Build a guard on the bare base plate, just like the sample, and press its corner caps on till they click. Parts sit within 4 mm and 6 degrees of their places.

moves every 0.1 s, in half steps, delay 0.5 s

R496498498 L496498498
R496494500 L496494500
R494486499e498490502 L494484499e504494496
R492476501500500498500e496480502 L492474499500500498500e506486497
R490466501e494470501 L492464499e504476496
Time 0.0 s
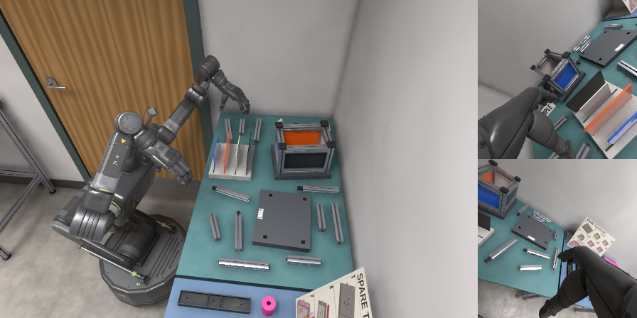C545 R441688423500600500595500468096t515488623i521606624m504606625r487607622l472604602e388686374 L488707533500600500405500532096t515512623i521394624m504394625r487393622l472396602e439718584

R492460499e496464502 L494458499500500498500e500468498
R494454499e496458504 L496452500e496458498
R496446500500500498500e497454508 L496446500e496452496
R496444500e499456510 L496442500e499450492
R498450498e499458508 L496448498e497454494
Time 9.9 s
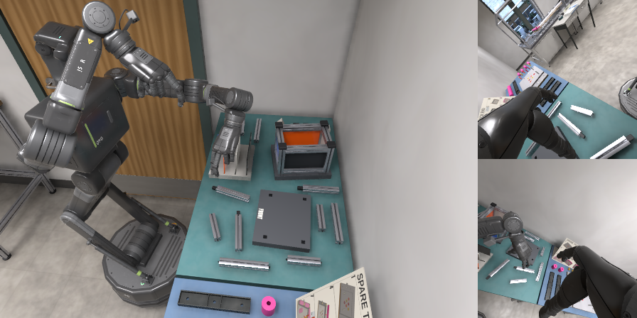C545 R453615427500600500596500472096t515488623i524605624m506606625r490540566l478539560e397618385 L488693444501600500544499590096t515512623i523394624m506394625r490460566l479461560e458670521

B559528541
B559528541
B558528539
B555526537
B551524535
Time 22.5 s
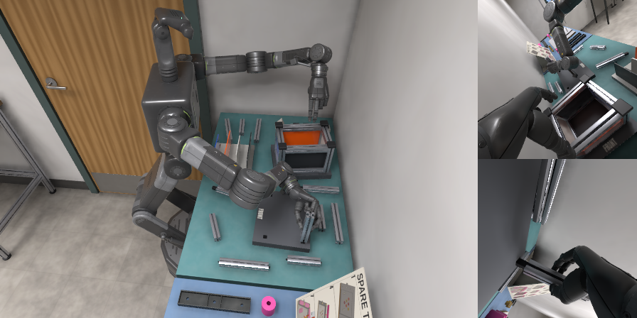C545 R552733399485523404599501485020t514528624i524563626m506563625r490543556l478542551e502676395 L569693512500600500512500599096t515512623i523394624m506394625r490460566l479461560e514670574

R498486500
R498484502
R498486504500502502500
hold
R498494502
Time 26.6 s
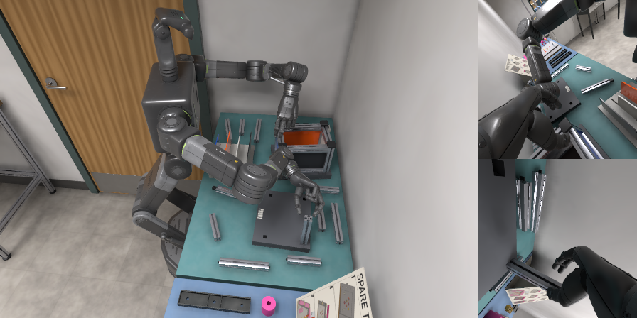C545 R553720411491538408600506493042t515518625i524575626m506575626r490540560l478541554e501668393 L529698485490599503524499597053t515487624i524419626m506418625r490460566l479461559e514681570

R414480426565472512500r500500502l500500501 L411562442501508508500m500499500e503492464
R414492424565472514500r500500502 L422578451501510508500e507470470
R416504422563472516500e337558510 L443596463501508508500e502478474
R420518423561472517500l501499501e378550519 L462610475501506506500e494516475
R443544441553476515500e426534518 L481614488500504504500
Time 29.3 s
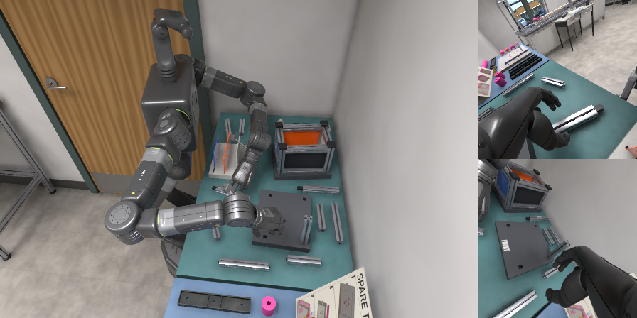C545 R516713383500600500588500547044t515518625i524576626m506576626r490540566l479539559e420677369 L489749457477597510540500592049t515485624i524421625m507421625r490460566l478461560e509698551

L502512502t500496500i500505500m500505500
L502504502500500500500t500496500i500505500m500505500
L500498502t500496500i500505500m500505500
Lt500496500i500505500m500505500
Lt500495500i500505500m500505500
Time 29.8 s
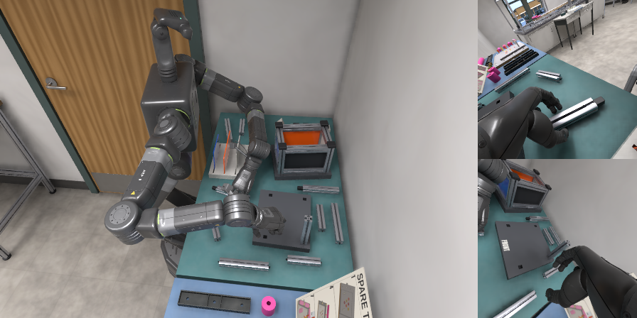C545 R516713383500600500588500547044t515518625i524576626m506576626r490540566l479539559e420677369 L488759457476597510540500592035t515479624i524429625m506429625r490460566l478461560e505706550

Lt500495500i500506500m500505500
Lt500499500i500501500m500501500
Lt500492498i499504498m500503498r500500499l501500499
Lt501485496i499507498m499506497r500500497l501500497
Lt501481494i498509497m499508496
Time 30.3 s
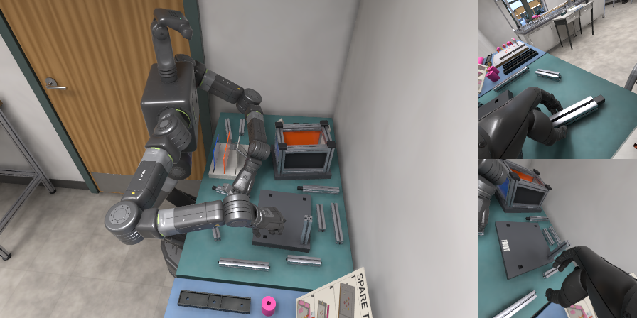C545 R516713383500600500588500547044t515518625i524576626m506576626r490540566l479539559e420678369 L488759457476597511540500592023t516474625i524436626m507436626r490460566l478461560e505706550

Lr500500497l501500497
Lt501481495i498511497m500509497r500500497l501500497
Li499511497
Lr500500497l500500498
L500482502t502481494r499500497l500500498
L500456502
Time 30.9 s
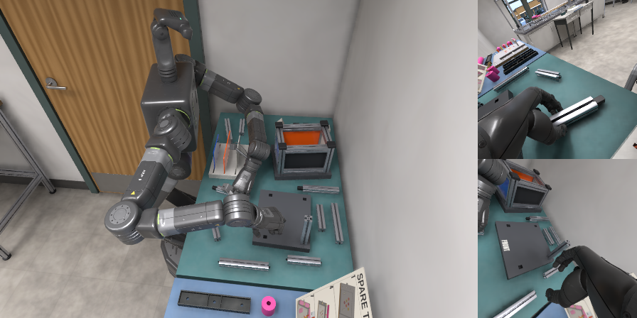C545 R516713383500600500588500547044t515518625i524576626m506576626r490540566l479539559e420678369 L488759457476597511540500592020t515472624i523437625m506437625r490460563l479461557e505706550

L516428499495498488500r500499497l500499498
L540412498489496471500
L565408496482492456500
L583416493477490446500r499499499l500499499
L593430492475490438500
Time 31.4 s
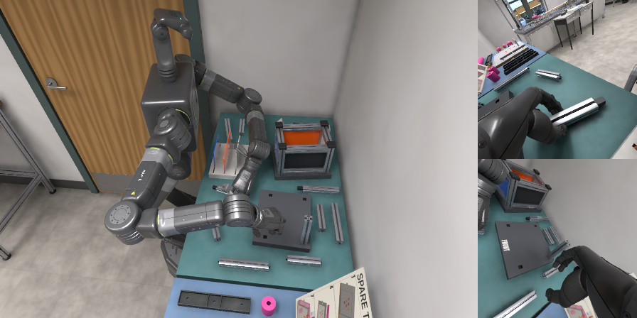C545 R516713383500600500588500547044t515518625i524576626m506576626r490540566l479539559e420678369 L488755457476597510540500592019t515472624i524437626m507437625r490460559l479461553e506705551

L595440490476490434500
L593448488478490434500r500498499l500499499
L591456488480490434500
L593464488482490432500
L597468488482490432500
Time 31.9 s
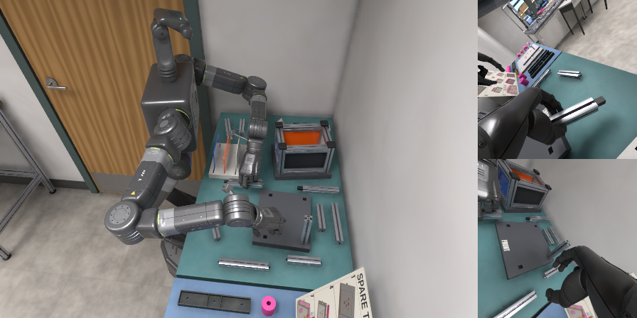C545 R516713383500600500588500547044t515518625i524576626m506576626r490540566l479539559e420678369 L509734454521597493533500594019t515472624i524437626m507437625r490458557l478459551e512691557

L606476487482490432500
L610484486484490432500
L604502487485490438500e479560482
L585518489488492449500e474566478
L557536493493494463500e472564479
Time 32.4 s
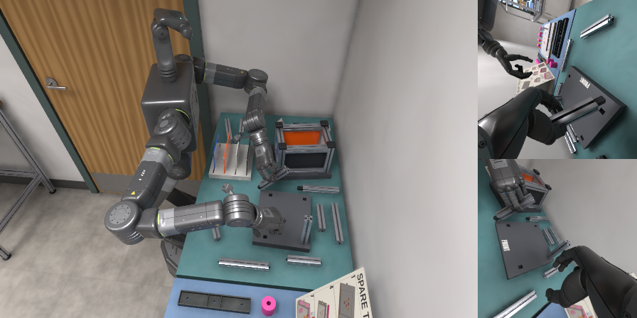C545 R516713383500600500588500547044t515518625i524576626m506576626r490540566l479539559e420678369 L536722450572567482524500597019t515472624i524437626m507437625r490457556l478458551e513688560

L526546498498496478500
L506538503
L500518502
hold
hold
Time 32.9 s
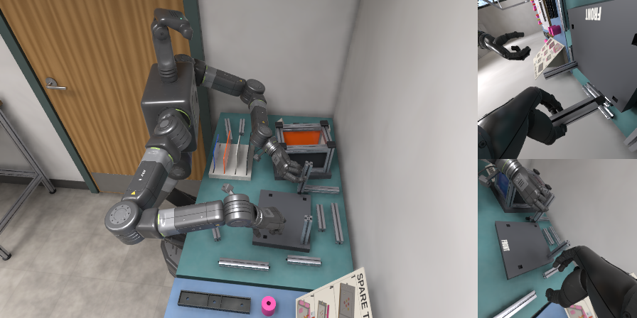C545 R516713383500600500588500547044t515518625i524576626m506576626r490540566l479539559e420678369 L557723447594530483518501598019t516472624i524437626m507437625r490457556l478458551e508702557

hold
L500502502500502500500
L500506502500506498500
L500508502
L500508502
L500508502
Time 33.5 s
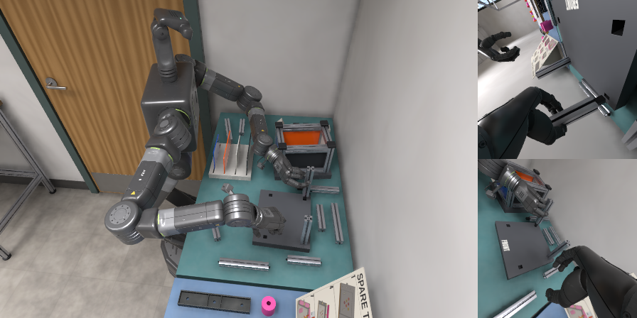C545 R516713383500600500588500547044t515518625i524576626m506576626r490540566l479539559e420678369 L558728447595526484517500599019t516472624i524437626m507437625r490457556l478458551e506706556

L500508502
L500510502
L500510502
L500510502
L498510502
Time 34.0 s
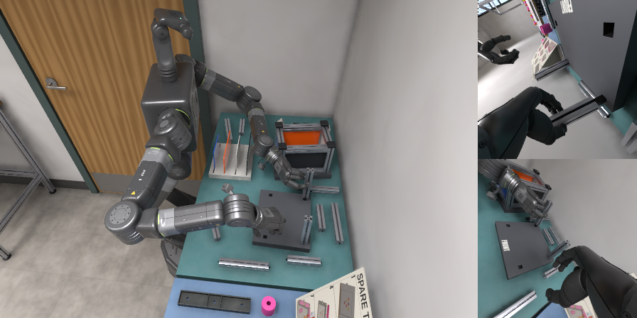C545 R516713383500600500588500547044t515518625i524576626m506576626r490540566l479539559e420678369 L558730447595526481520499598019t516472624i524437626m507437625r490457556l478458551e505708557

L498510502
L500510502
L500508502
L500510504
L500508502
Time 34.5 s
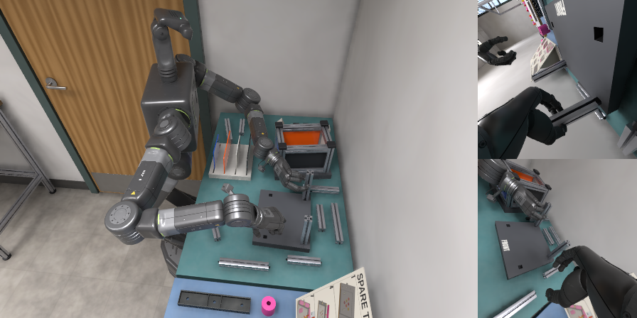C545 R516713383500600500588500547044t515518625i524576626m506576626r490540566l479539559e420678369 L558733447595526481519499598019t516472624i524437626m507437625r490457556l478458551e504710556

hold
hold
hold
R518476498492498497500t500499500i500501500m500501500 L500502504t502485496i499508497m499507497
R541454496482496494500t500495500i500505500m500505500 L498502504t501494499i500503499m500503499
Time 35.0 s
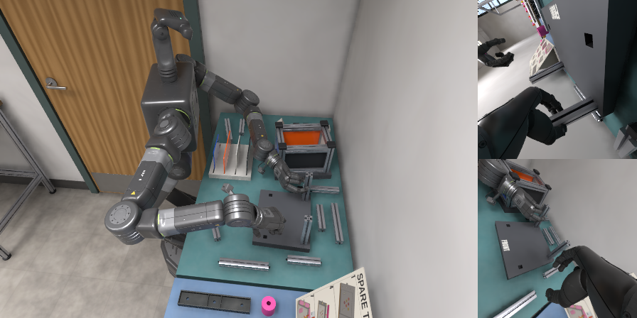C545 R516713383500600500588500547044t515518625i524576626m506576626r490540566l479539559e420678369 L558735447595525481520500598019t515472624i524437626m507437625r490457556l478458551e502712556

R574448501471494489500 L496500504t500501500i500499500m500499500
R601460513465492489500 L493498505t500501500i500499500
R618472532461490489500 L479486508t500501500i500498500m500498500
R622482551459488488500 L463468511t500502500i500498500m500498500
R616490568461486491500 L455436512t500505500i500494500m500494500r500501501l500500501
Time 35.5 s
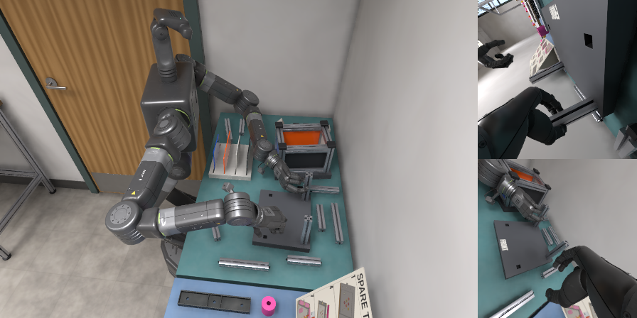C545 R519709382502600495587500548046t515516625i524578626m506577626r490540566l479539559e423676368 L558735447595525481519500598020t515472625i524437626m506437625r490457556l478458551e502712556

R609494580466484495500 L461410513t500509500i500489500m500489500r500502504l500502504e529450513
R603498589474480500500e628460531 L467386509t500507500r500501503l500501503e536432507
R594502595480478502500e623460543 L471380509r500502506l500501504e534428503
R585504602489476507500 L469378513r500501504e530428503
R577506607499472510500 L464382521r500500504l501502504e527428508
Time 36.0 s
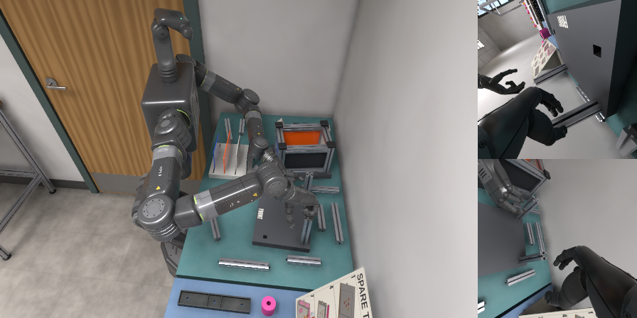C545 R551703391514591461582511556053t515513625i524581626m506581626r490540566l479539559e451666367 L550727449595526481520500598030t515477625i524432626m506432626r490457556l478458551e504710559

R568510612509468513500 L452390540r500499503
R558514616517466514500 L443412557r500500502l501501503
R548524619527462516500 L436462571r500500502
R538532618533460517500 L439512573r500501501
R526546611539460517500 L459554553r500501501
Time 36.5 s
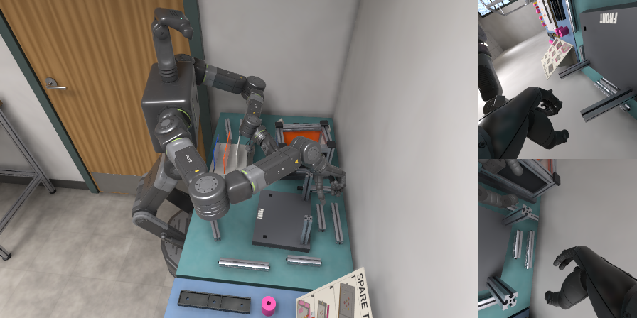C545 R572704413517587454570522568053t515513625i524581626m506581626r490540566l479539559e482657378 L543700451595526481520499598044t515483625i524424626m506424626r490459563l478460556e512692562

R513560604543460518500 L482568526
R500582586543464516500e540572548 L493550505
R492600572541466514500e532580547 L496522500500500500500
R490608549533472509500
R489604531526480506500
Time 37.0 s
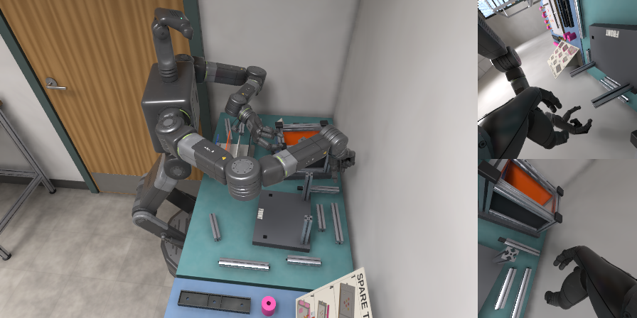C545 R584711444514597482540511591053t515513625i524581626m506581626r490540566l479539559e501662394 L530694467595526481520500598044t515483625i524424626m506424626r490460566l479461559e511691573

R493590515516488503500 L498498504
R495570506508494501500
R496540502
hold
hold
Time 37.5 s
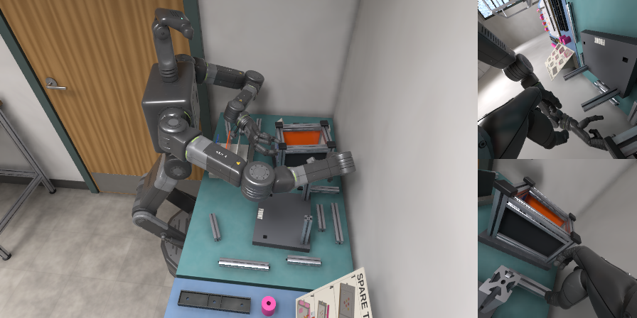C545 R583736461503599515515484598053t515513625i524581626m506581626r490540566l479539559e509682406 L529701467595526481520500598044t515483625i524424626m506424626r490460566l479461559e509697574

hold
hold
hold
R496496502
hold
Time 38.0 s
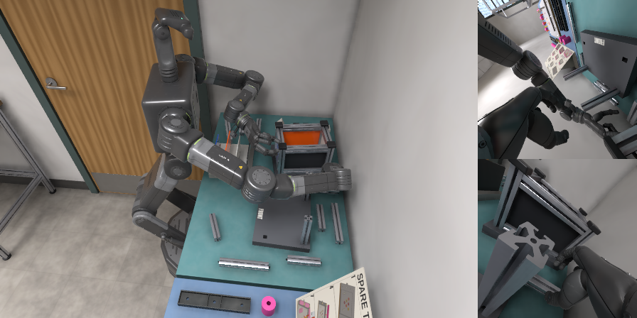C545 R582746461502598519512481597053t515513625i524581626m506581626r490540566l479539559e509688409 L529701467595526481520500598044t515483625i524424626m506424626r490460566l479461559e509697574

hold
R498496500
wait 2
R498520502t500506500i500495500m500494500
R498540502
R498552504t500506499i500494499m500494499e506522523
R498544504t500505499i500493499m500494499e506518521
R498536502t500504500m500494500
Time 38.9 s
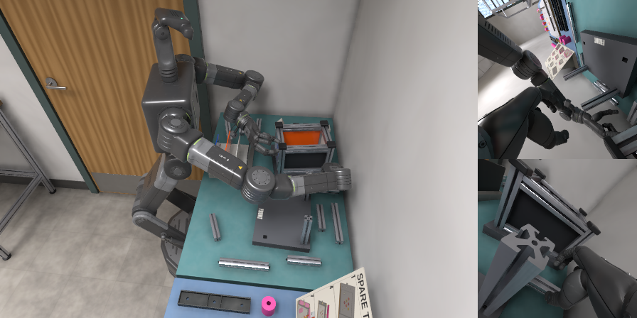C545 R582746461502598519512481597053t515513625i524581626m506581626r490540566l479539559e509688409 L529701467595526481520500598044t515483625i524424626m506424626r490460566l479461559e509697574

R498520502i500495500
R498508502t500503500i500496500m500495500 L496498502
Rt500504500i500496500m500495500
Rt500504500i500496500m500495500
Rt499504500i500496500m500498500
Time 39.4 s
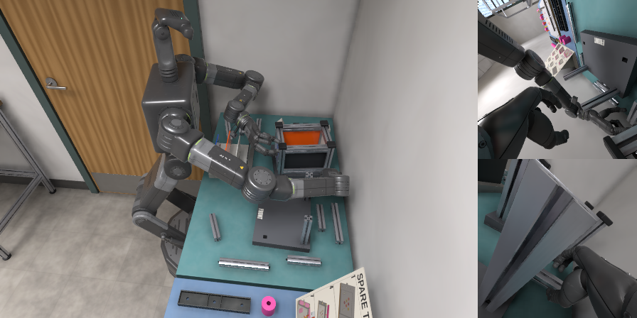C545 R582756461502598519512481597037t515520624i524573625m506572625r490540566l479539559e509693413 L529701467595526481520500598044t515483625i524424626m506424626r490460566l479461559e509696574

Rt499504500i500496500m500501499
Rt500505500i500496500m500501500
Rt500503499i499499499m500497499
Rt501510497i499496498m500493498r500500498l500500498
Rt501516495i498492498m500491497r500500497
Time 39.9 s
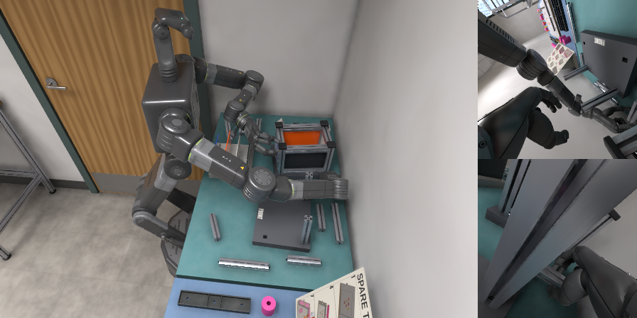C545 R582758461502598519512481597025t515526624i524566625m506565626r490540566l479539559e510694414 L529701467595526481520500598044t515483625i524424626m506424626r490460566l479461559e509697574

Rt502518495i499491498m500492497l501500497
Rm500492497r500500497
Rm500491497r500500497l501501497
hold
R498492502r500500497l500500498
R498468502t501518495l500500498
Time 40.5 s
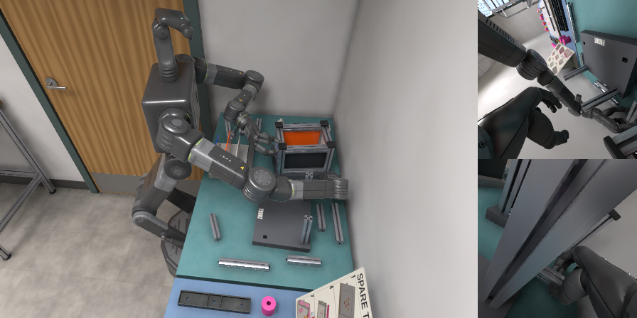C545 R582758461502598519512481597021t515528624i524564625m506564625r490540564l479539558e510694414 L529701467595526481520500598044t515483625i524424626m506424626r490460566l479461559e509697574

R498436502m499492497r500501497l500500498
R498406502498508500500
R496386502498514500500l500501498e488438449
R494376499496522502500r499501499
R494370495496528502500
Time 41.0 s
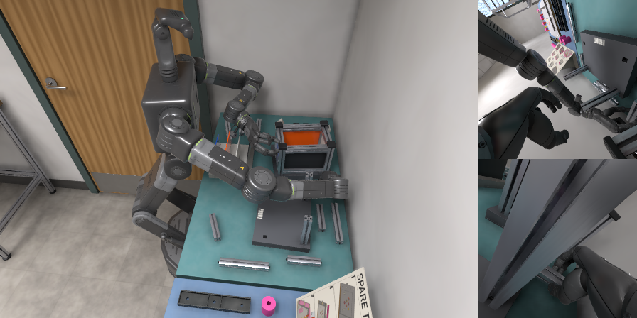C545 R582755461502598519512481597020t515528624i524564625m507563625r490540559l479540553e509693413 L529701467595526481520500598044t515483625i524424626m506424626r490460566l479461559e509697574

R493372493494536503500
R491372485492544503500r500501499l500501500e474418456
R486378473492550505500e466414455 Le502494500
R480384454491556507500
R472402435491562509500
